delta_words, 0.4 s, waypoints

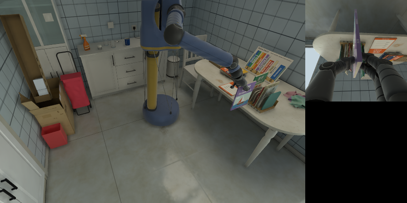R 739 743 1073, 60 73 33, -43 -6 90, 3, tips 0 -13 176, 15 13 178, -15 13 178. Base. Camera 1754, 1 64 77, 100 -1 0

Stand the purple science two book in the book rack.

R right 85 up 17 away 52 tipaway 1 cw 3 close 3t500519490i500484493m500482491
